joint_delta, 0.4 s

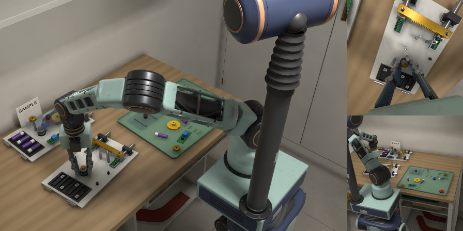R joints -63 56 -48 91 48 55 42, 495 286 43, 0 0 -100, -68 -73 0, 30. Torso joints 366. Base. Camera -357 794 1068, 50 -58 -64, -75 -66 0

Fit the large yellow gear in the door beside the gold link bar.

R495484491499487514508500 B500500500
